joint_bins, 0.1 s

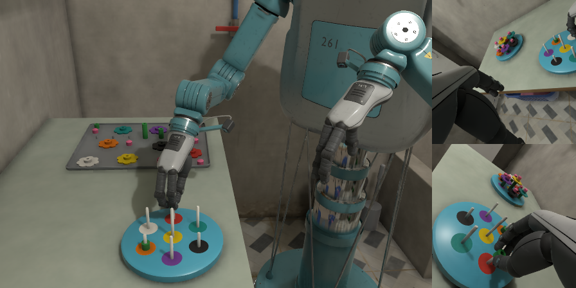R joints 24 20 -30 97 19 -60 14, 525 -136 844, 9 7 -99, 94 32 11, 7, tips 15 43 123, 24 64 125, 6 65 124. L joints 37 29 -47 139 17 -113 58, 388 132 990, 0 0 -100, -100 0 0, 96, tips 15 12 123, 21 -106 124, 4 -106 125. Torso joints 353. Base. Camera 931 357 1290, -65 -61 -44, -69 72 2

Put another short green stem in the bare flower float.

128 128 128 127 128 129 128 0 128 128 128 128 128 128 128 128 128 128 128 128 128 128 128 128 255 128 128 128 128 128 128 128 128 128 128 128 128 128
